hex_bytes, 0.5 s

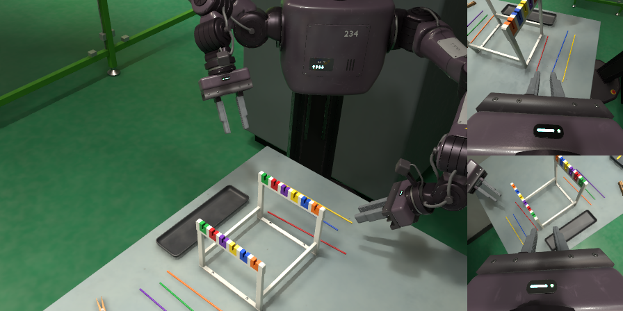R 6 750 982, 25 78 -58, -95 8 -30, 32. L 289 891 847, -71 64 30, 44 8 89, 20. Camera 991, 0 65 76, 100 0 0

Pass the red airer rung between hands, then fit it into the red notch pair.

7FD8037FD800800800B5876D6088626116E68C1D10
